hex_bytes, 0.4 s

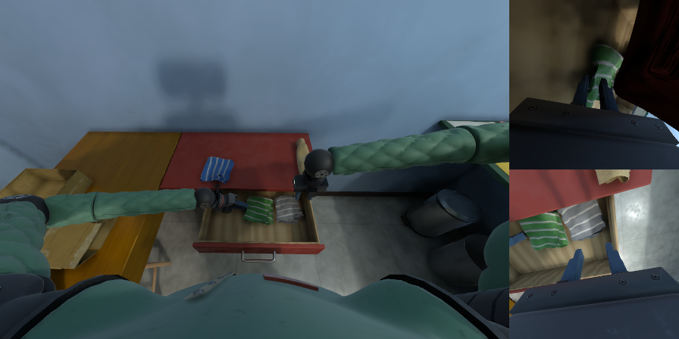R 196 602 332, 0 100 1, 100 0 -1, 41. L -53 759 367, 76 64 13, 64 -77 -1, 20. Base. Head 0 52. Camera 1433, 0 79 62, 100 0 0

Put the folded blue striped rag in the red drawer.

800800800800800800A027F67FE67D88280080ED21800800800800800
